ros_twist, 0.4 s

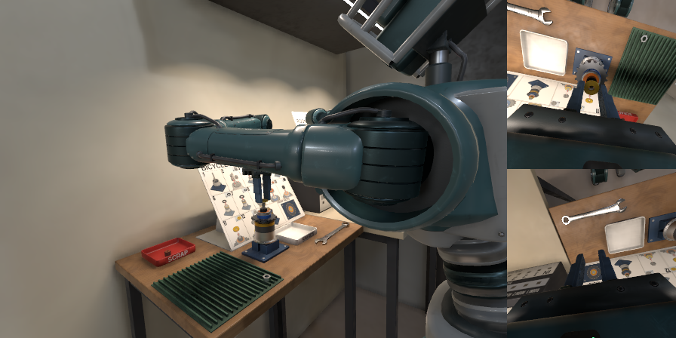R 408 -242 1070, 0 -1 -100, -1 100 -1, 26. L 443 17 1048, 0 0 -100, -1 100 0, 27. Base. Camera -59 558 1227, 70 -71 -13, -72 -70 -6

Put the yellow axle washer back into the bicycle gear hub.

right_twist: {linear: {x: 0.000, y: 0.000, z: 0.000}, angular: {x: 0.00, y: 0.00, z: 0.00}}
right_gripper: {position: 0.026}
left_twist: {linear: {x: 0.000, y: 0.000, z: -0.023}, angular: {x: 0.00, y: 0.00, z: 0.00}}
left_gripper: {position: 0.016}
cmd_vel: {linear: {x: 0.000, y: 0.000}, angular: {z: 0.000}}
